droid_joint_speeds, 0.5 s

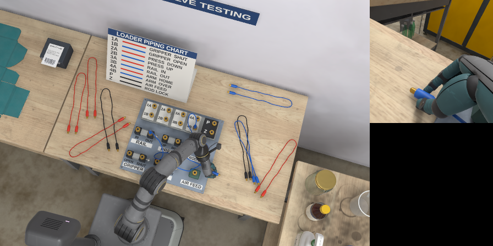R joints 14 41 -9 85 145 -80 -6, 408 -285 13, 7 -49 -87, -99 -14 0, 4, tips 13 27 105, 13 50 106, 6 37 55. Torso joints 496. Base. Camera 31 -221 1957, 28 7 -96, 29 -96 2

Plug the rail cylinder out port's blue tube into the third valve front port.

[-0.01, -0.37, -0.04, 0.27, -0.51, 0.45, -0.31, 1.00, 0.000, 0.000, 0.000, 0.000, 0.000, 0.000, 0.000, 0.002, -0.003, 0.000, 0.000, 0.000, 0.000]
